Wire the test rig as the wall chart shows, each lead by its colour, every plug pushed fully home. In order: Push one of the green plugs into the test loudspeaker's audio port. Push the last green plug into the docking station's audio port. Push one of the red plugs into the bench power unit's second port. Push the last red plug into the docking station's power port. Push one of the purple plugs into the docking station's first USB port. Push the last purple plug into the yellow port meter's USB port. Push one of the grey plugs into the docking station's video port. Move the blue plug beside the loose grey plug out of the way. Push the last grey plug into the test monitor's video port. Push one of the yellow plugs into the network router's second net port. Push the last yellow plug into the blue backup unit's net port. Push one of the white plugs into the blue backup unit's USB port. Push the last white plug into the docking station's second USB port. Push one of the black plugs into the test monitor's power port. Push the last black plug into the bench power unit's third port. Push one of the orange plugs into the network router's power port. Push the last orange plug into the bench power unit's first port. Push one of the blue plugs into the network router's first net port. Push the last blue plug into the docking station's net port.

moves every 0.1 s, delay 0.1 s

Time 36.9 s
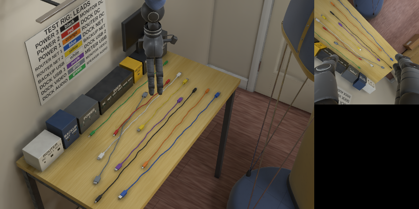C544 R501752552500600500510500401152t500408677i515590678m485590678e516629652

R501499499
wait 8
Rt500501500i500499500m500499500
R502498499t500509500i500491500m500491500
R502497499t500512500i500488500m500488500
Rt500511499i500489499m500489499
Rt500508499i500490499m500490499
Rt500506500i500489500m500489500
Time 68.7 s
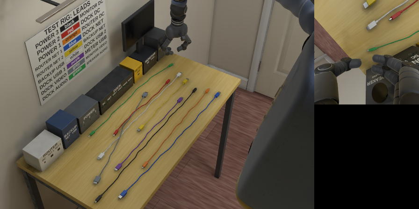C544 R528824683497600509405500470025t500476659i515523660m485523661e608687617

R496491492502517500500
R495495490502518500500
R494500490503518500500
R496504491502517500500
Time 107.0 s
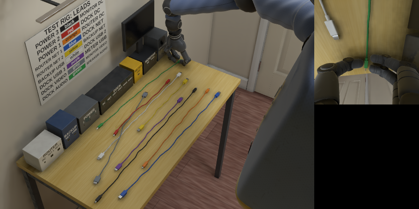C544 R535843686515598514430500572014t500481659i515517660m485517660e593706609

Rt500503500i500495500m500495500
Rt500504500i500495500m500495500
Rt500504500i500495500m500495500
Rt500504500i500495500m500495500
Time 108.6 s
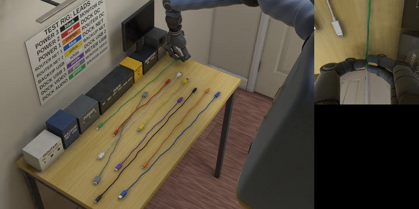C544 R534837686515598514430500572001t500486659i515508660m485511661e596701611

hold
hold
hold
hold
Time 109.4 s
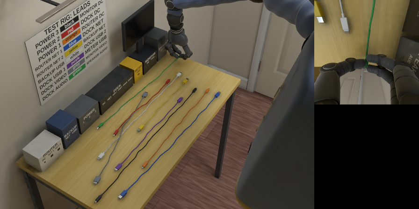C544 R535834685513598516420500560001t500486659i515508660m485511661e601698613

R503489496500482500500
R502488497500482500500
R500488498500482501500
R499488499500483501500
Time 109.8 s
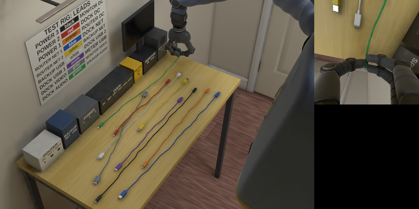C544 R536830685507598520407500535001t500486659i515508660m485511661e609693616

R499489499500483500500e503492502
R498489499500482500500
R498488499500482500500
R499489498500482500500
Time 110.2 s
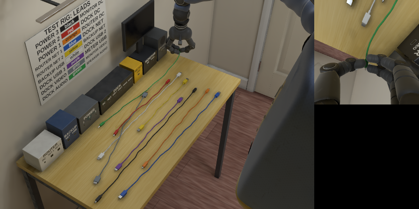C544 R535825685502598521400500509001t500486659i515508660m485511661e615688617

R497493498500482501500
R496498498500482501500
R495503500500482500500
R495505501500482500500
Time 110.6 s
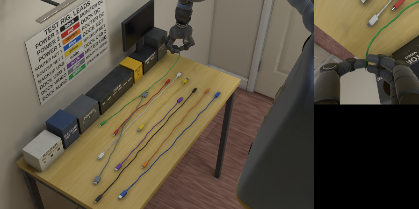C544 R533824685495598520402499481001t500486658i515508660m485511661e619685618

R495505501500482501500e492502499
R496504501501482501500
R496504501501482501500
R496505502500482500500
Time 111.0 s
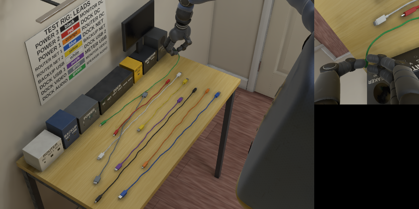C544 R530827686490598519411499454001t500486658i515508660m485511661e617684618

R496505502500482500500
R495504502500482501500
R496505502500482501500
R496504502501482501500
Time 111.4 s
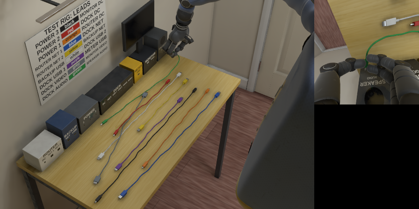C544 R528831688485598514427499432001t500486658i515508660m485511661e615686618

R497503501501483500500
R498502501500484500500
R498501500500490500500
R499500499
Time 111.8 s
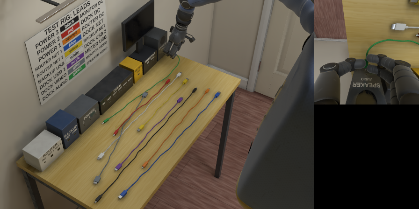C544 R526833689481598510446499416001t500486658i515508660m485511661e611687617

R499499499
hold
hold
hold
R495498501500498501500
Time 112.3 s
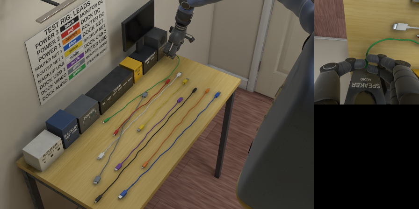C544 R526833689481598510447499415001t500486658i515508660m485511661e610687617

R490498503500498502500
R490499503500499501500
R494500502
R495499501
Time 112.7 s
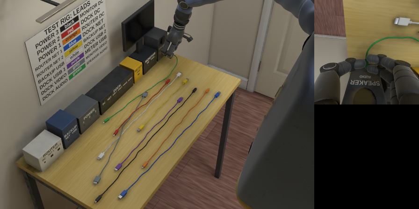C544 R522834691480597509449498414001t500486658i515508660m485511661e607689616

R496498501
R497498501
R497498501
R497498501
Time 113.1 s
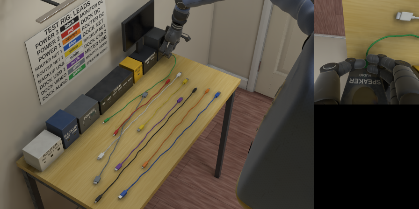C544 R520834692480597509449498414001t500486658i515508660m485511661e604690615

R497497501
hold
hold
hold
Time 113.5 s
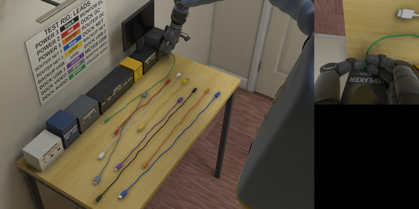C544 R520834692480597509449498414001t500487658i515508660m485512661e603690615

R497498501t500506497i500496498
R495498502501500501500t500505497i500497498m500493496
R496498501504500505500e506503501
R497497500506500510500t500505498m500494497
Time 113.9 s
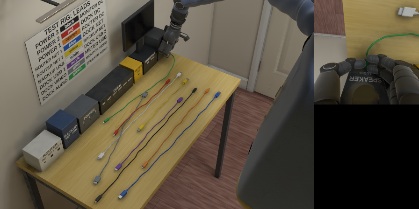C544 R519834693479597510449498414001t500487658i515509660m485512661e602691615

R498496500507500513500t500504498
R497495501508500513500i500497499
R495495501508500513500
R493494501508500514500
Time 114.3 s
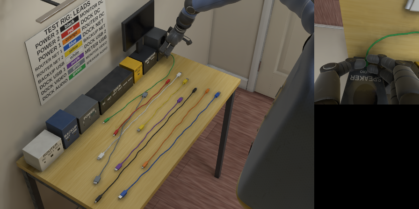C544 R518834693465592520449499414001t500487658i515509659m485512662e617690617

R493494501508500514500i500498500
R495496500507500513500
R494495501505500509500
hold
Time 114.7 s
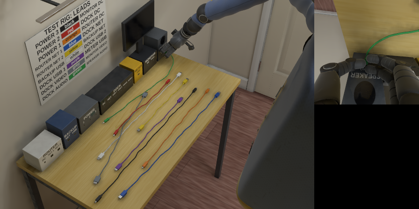C544 R517834694450581530449500414000t500487658i515508658m485506659e630693617

hold
R498496499t500505497i500497500m500499499
R502497498t500507496i500495499m500498498
R504497497t500502498i500499500m500502500
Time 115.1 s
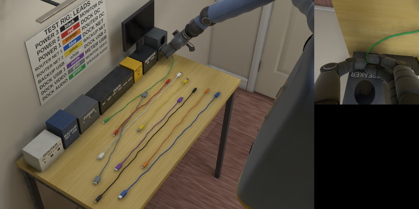C544 R518833694447579531449500414000t500487658i515509658m485506658e632694617

R504495496t500494501i500508501m500511502
R505491495t500489500i500513501m500517503
R505488493t500488501i500513501m500515502
R498485483499501499500t500493500e500491502
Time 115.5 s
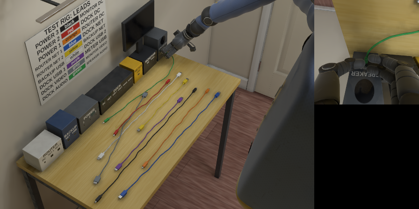C544 R519832693447579531449500414010t500482659i515515659m485514659e635693617

R490484471498502497500
R482486461497502495500i500501500
R478489455497502495500
R475491453497502496500e483496501
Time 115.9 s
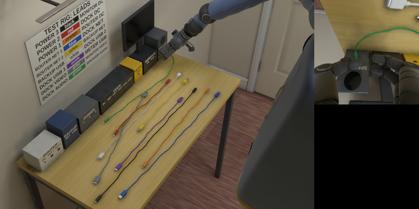C544 R515826682450581530447500415025t500475659i515523660m485523660e637688618

R475493454497502496500
R473494455497502495500
R473496455497502495500
R472496455497502496500e467501499
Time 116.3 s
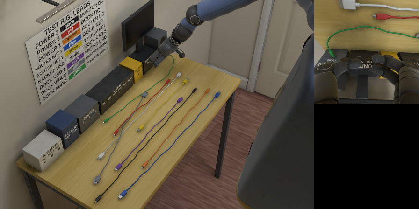C544 R504824662456585529445500417025t500475659i515523660m485523660e630686618

R472497454497502496500
R472497455498502495500
R472498455497501495500
R472498456497502496500e461504494
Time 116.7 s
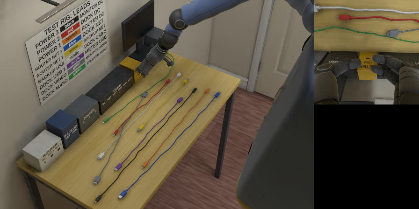C544 R491823643463589527442500419025t500475659i515523660m485523660e617687618

R472498455497502496500e458505492
R471498455497502495500e457507490
R472500455497502495500e458507489
R472500456497502496500e456507487
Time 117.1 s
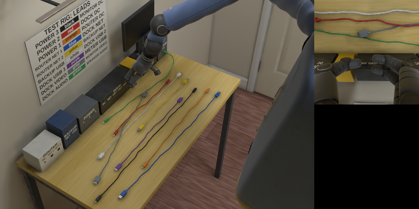C544 R479823624469592523440500420025t500475659i515523660m485523660e600688615

R472500456497502496500e456508485
R473501456497502496500e456509483
R473503455497502496500e456510481
R473504455497502496500e459511480
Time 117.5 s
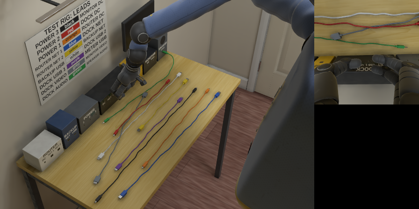C544 R466824605475595520437500422025t500475659i515523660m485523660e582691609

R475506457498502496500e459512478
R479507463498502496500e463513478
R482507470497502496500e469511480
R487506480497502497500
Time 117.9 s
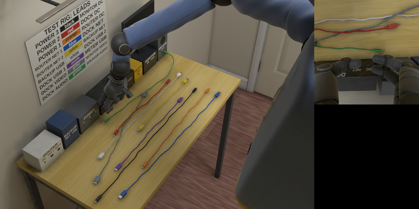C544 R455828587481597517435500424025t500475659i515523660m485523660e565695601

R491505489
R496502495
R499500497
R500498498500500500500
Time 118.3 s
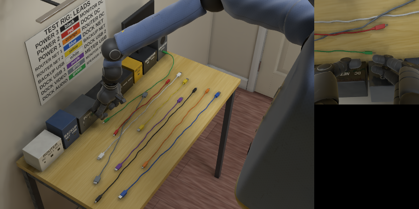C544 R451831581484598514433500426025t500475659i515523660m485523660e558698596

hold
R501500500499500499500
R504507505497499496500
R507514510495498493500
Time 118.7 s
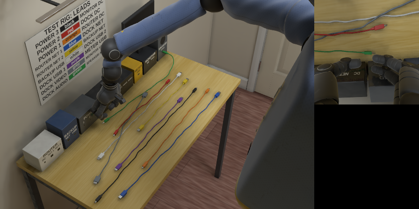C544 R450831581485598513433500426025t500475659i515523660m485523660e558698596

R507518511493497491500
R505519508493497492500
R503516503496498495500
R502512500499500498500
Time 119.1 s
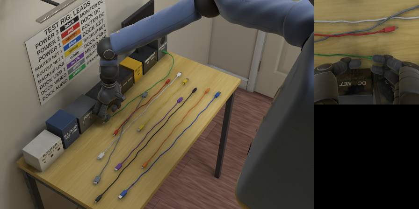C544 R453839585496600503436500423025t500475659i515523660m485523660e553702592

R500506498
R501502498
R505500495500500500500
R509499492499500499500
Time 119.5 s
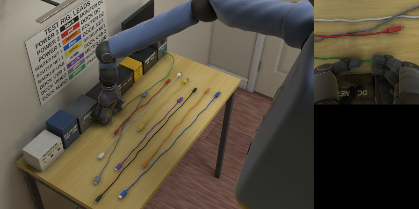C544 R454843585498600502436500423025t500475659i515523660m485523660e551704590

R510498491499500498500
R510499491e500499500
R511499490499500499500
R511498490
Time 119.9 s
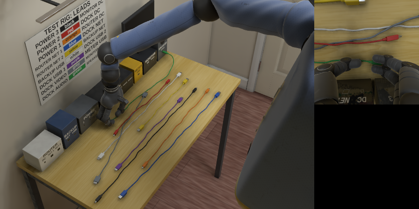C544 R458843582499600501436500423025t500475659i515523660m485523660e553704591

R511498490
R510498491
R510499491
R510498491
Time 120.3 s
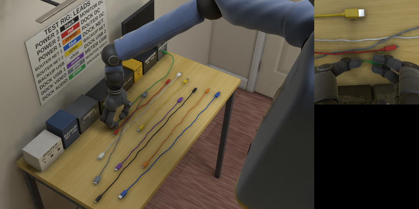C544 R462843578500600500436500423025t500475659i515523660m485523660e557704593

R505496495
R500492499
R499487501
R499484500
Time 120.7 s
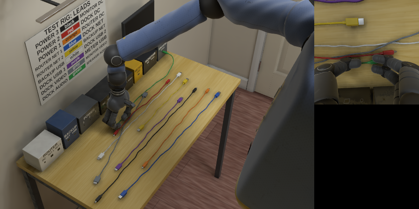C544 R464842577500600500436500423025t500475659i515523660m485523660e558703595

R500488499
hold
hold
R500499499
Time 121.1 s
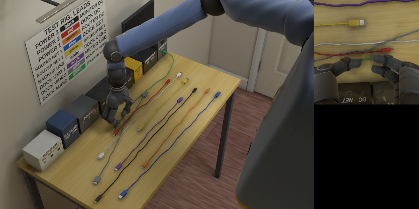C544 R464838577500600500436500423025t500475659i515523660m485523660e559701596

hold
hold
hold
R500499499
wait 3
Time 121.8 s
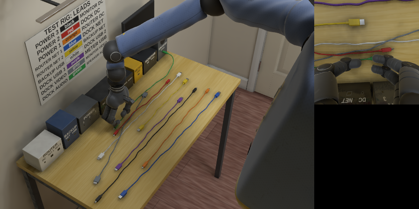C544 R464838577500600500436500423025t500475659i515523660m485523660e559701596

R501495499501492500500
R501491498501485501500
R500489498501483502500e501488504
R500488499501482502500
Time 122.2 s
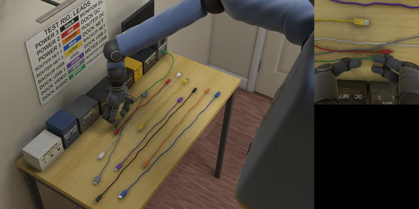C544 R464836577499600501448500415025t500475659i515523660m485523660e559700596

R500487499501482502500
R501488498501483503500
R500488498501483503500
R500488499501482502500
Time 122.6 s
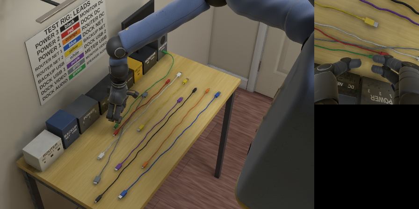C544 R464831577494600501473500404025t500475659i515523660m485523660e561694599

R500488498500482502500
R499487498500483503500
R499488498500483503500e502488504
R499489498500483502500
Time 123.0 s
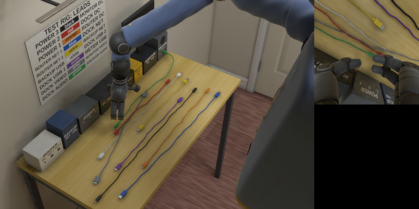C544 R463826577491600500500500400025t500475659i515523660m485523660e563689601

R496490497500482502500
R495494496499482502500
R494500495499483503500
R495505496499483503500
